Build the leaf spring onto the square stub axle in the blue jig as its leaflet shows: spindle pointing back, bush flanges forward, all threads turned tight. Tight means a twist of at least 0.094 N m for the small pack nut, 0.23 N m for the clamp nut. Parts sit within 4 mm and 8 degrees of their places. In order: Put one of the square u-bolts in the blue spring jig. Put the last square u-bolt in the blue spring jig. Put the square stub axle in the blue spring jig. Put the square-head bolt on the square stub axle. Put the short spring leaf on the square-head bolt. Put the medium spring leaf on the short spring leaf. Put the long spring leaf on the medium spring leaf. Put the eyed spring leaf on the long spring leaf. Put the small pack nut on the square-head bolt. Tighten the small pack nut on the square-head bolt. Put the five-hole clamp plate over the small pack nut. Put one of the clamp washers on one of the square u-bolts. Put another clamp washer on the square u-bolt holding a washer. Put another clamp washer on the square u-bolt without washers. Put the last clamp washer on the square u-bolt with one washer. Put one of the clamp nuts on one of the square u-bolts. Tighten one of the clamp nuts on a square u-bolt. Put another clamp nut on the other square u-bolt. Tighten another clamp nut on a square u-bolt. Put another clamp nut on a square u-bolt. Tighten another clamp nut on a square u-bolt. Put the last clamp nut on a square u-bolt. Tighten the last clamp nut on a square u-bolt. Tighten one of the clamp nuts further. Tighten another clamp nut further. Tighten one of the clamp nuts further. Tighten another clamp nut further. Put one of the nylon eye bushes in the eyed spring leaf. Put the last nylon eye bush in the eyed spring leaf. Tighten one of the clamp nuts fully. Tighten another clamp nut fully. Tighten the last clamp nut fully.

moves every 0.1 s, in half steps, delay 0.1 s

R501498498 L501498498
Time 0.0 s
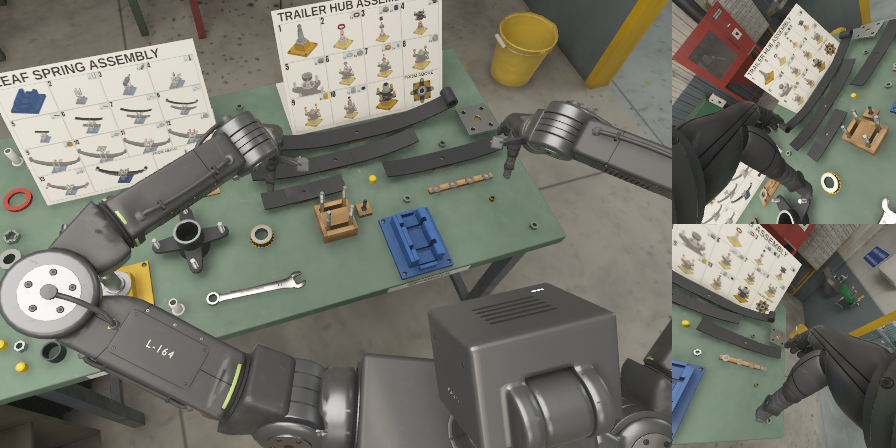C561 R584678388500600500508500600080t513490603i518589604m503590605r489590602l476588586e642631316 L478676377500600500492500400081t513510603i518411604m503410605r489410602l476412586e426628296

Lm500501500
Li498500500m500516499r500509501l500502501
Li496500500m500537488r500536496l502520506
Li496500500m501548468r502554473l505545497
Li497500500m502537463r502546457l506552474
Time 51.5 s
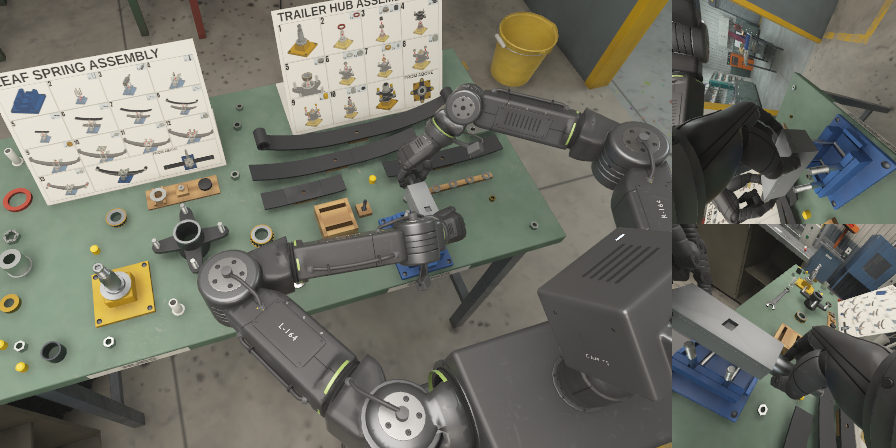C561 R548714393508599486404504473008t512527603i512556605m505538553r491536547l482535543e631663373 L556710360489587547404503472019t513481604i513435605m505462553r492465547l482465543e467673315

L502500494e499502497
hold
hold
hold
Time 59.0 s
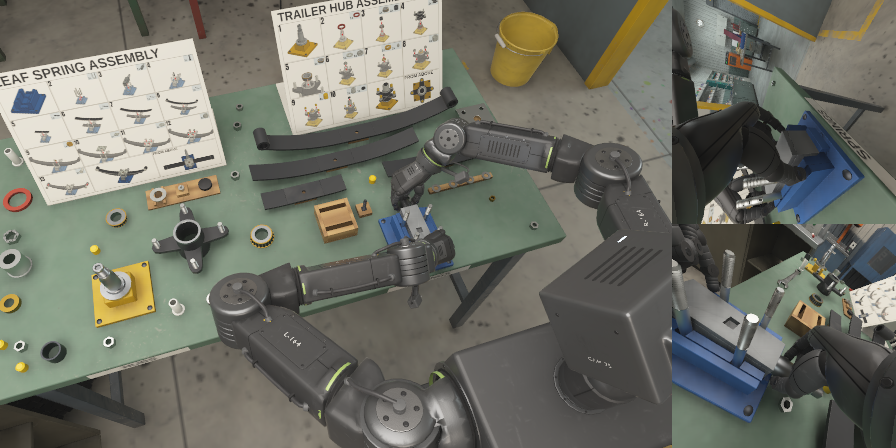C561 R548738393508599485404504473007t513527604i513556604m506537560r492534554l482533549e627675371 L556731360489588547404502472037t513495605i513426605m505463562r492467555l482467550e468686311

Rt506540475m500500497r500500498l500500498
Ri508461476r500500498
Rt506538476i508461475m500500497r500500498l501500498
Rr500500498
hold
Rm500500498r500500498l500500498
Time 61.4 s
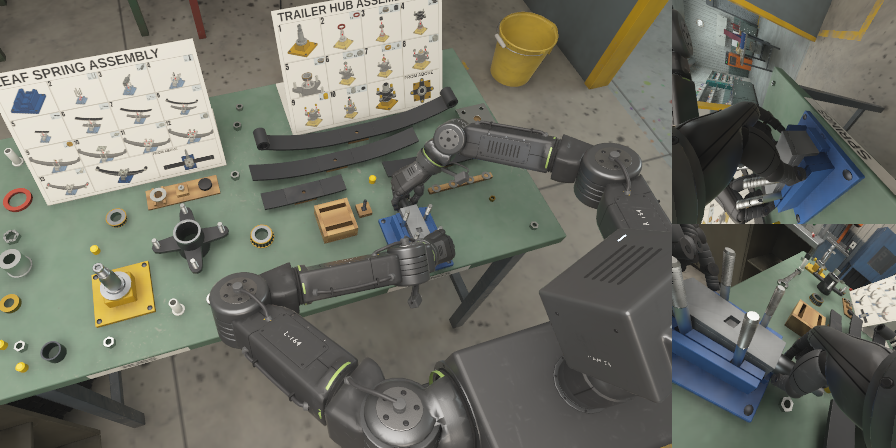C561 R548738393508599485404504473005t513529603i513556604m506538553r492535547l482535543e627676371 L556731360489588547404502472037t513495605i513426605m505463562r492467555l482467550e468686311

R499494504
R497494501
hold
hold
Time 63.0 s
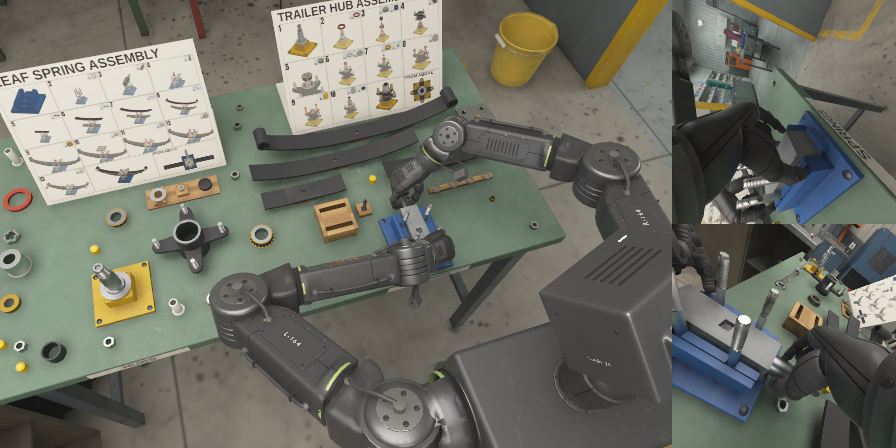C561 R547737394508599485404503473012t513524604i513559605m506538553r492535547l482535543e626675372 L556731360489588547404502472037t513495605i513426605m505463562r492467555l482467550e468686311

R502498494t500486501i500512500m500500505
Rt500486501i500510500m500500505r500499506l501498505
Rt500494500i500503500m500500505l500500503
Ri500498500m500500504r500499503
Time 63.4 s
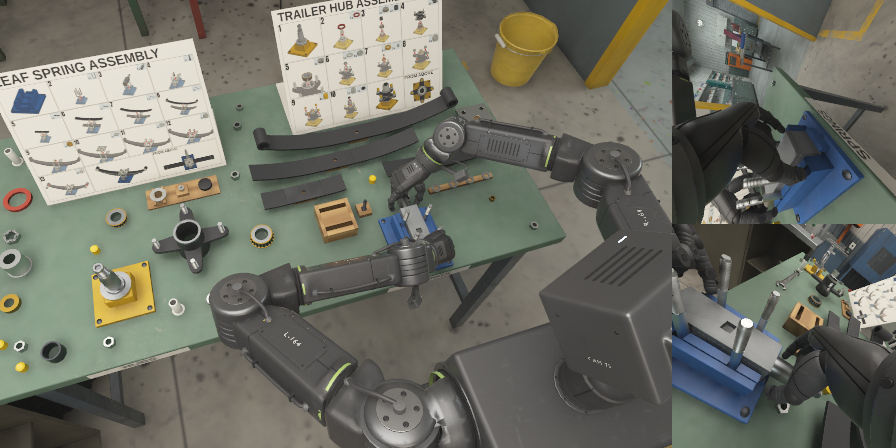C561 R547737393508599485404504473030t513511604i513570605m506537557r492534552l482534547e627675372 L556731360489588547404502472037t513495605i513426605m505463562r492467555l482467550e468686311

Rt500502500i500496500m500499504r500500502l500500501
Rr500500502l500499502
hold
hold
L501486498
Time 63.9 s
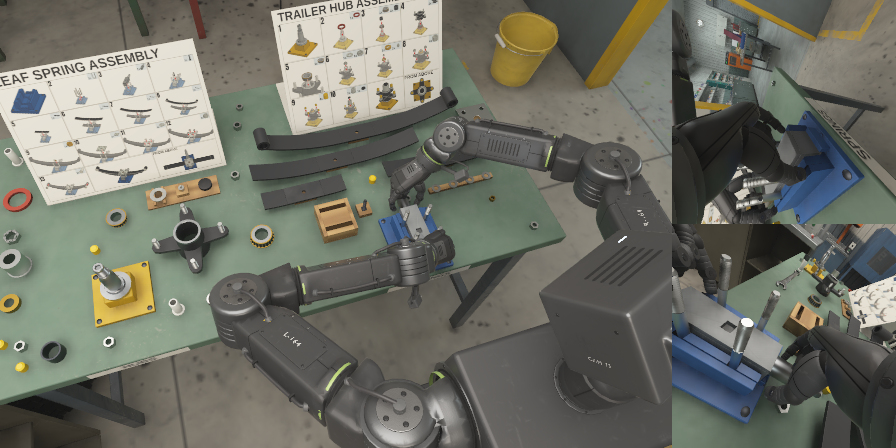C561 R547737393508599485404504473027t513512604i513566605m506536562r492534555l482533549e627675372 L556731360489588547404502472037t513495605i513426605m505463562r492467555l482467550e468686311

L501470498
L501452498
L501438498
L501436498
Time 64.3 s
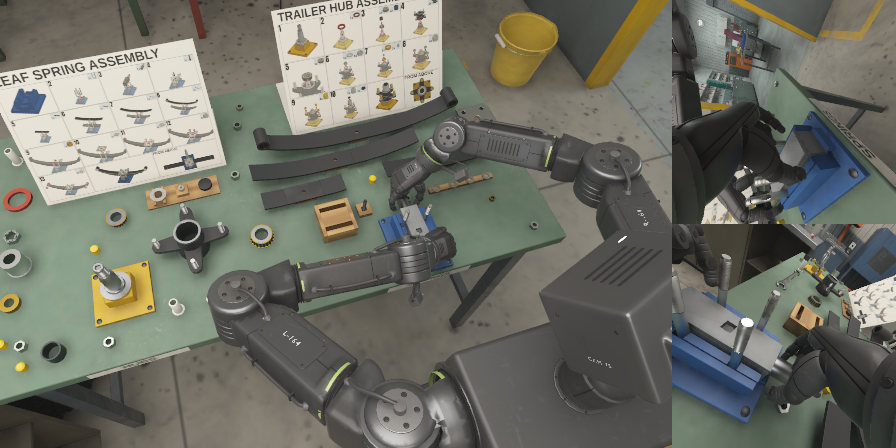C561 R547737393508599485404504473026t513512604i513566605m506536562r492534555l482533550e627675372 L556727360489588547404502472037t513495605i513426605m505463562r492467555l482467550e468684312

L501444498
L501464498
L501482498
hold
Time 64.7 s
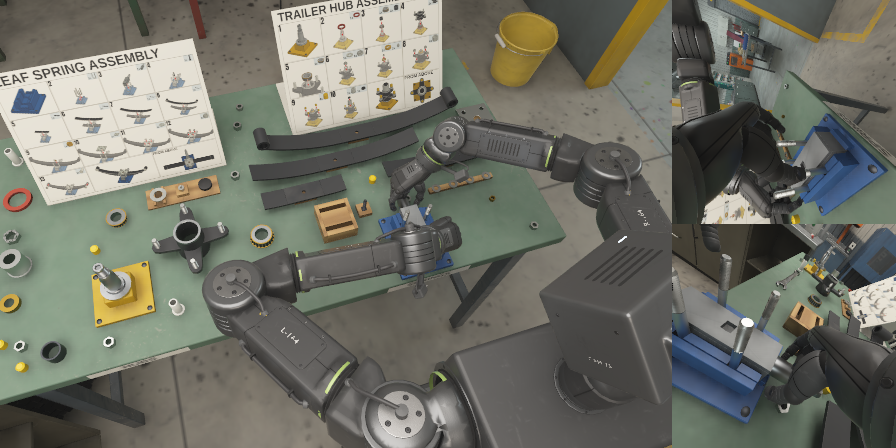C561 R547737393508599485404504473026t513512604i513566605m506536562r492534555l482533550e627675372 L556718360489588547404502472037t513495605i513426605m505463562r492467555l482467550e467678314

hold
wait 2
Lt500502500i500498500m500500503
Lt500507500i502492500m499496519
Lt500512500i505487500m498481536
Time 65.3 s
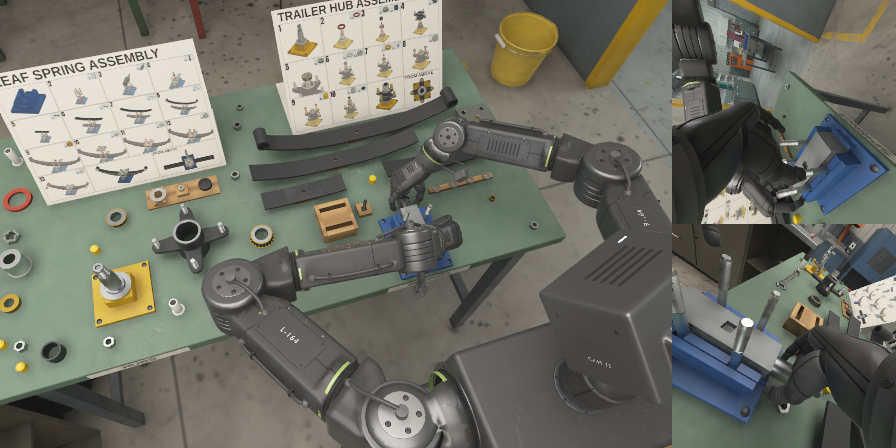C561 R547737393508599485404504473026t513512604i513566605m506536562r492534555l482533550e627675372 L556717360489588547404502472038t513495605i513425605m505463564r492467555l482467550e467678314

Lt500514499i505487499m498454538
Li505492498m499455524
Li503497499m502464508
Lm502483500
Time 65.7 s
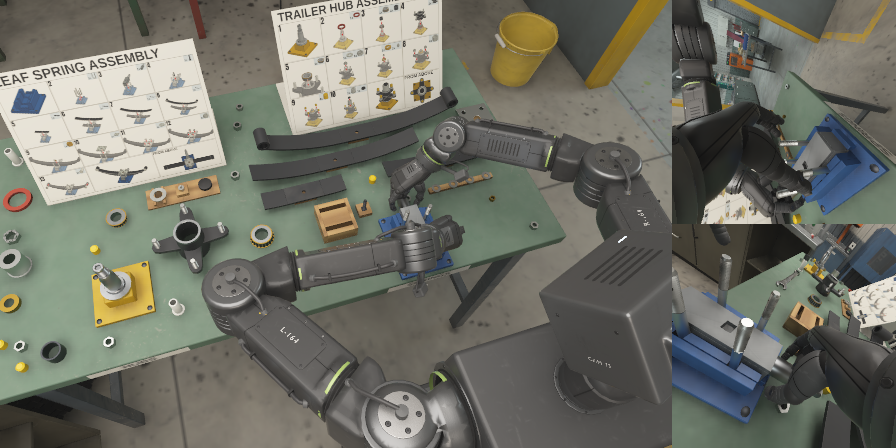C561 R547737393508599485404504473026t513512604i513566605m506536562r492534555l482533550e627675372 L556717360489588547404502472077t513508604i518412605m503427605r492467555l482467550e467678314

hold
hold
hold
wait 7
R505476497 L494478506494500498500t500491501i500504500m500505500
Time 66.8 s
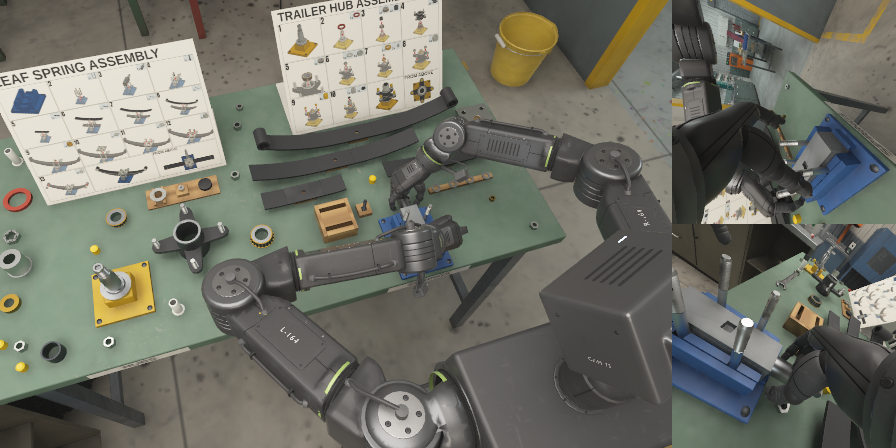C561 R547737393508599485404504473026t513512604i513566605m506536562r492534555l482533550e627675372 L556717360489588547404502472081t513510603i520413605m505410605r492467555l482467550e467678314

R514454496502502501500 L484460518489500496500t500486501i500510500m500511500
R539436497504514501500 L461452542482500496500t500485501i500511500m500513500
R563430499504526501500e585450497 L440456565478500495500t500488500m500513500
R584432501504536499500 L423468585475500494500t500487500i500507499m500512500
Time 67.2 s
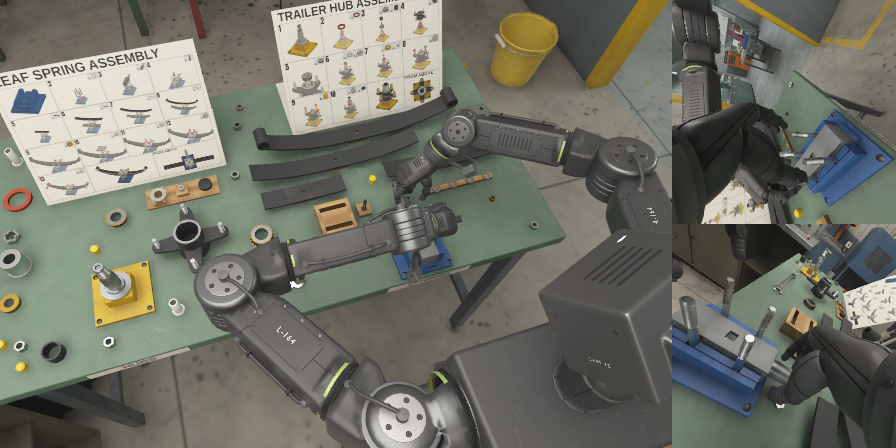C561 R551729393507599486403504477026t513512604i513566605m506536562r492534555l482533550e631672372 L552711365490591540404502472061t513497605i520424606m505421605r492467555l482467550e466673314

R594438500504540499500 L414482594473498492500t500486500i500511500m500512500
R601444500506542500500 L410496600471498491500t500486500i500512500m500512500
R603446499506544500500 L411506598471498491500i500512500m500512500
R603446499506544500500e604460451 L417532589473500493500t500497500m500505500
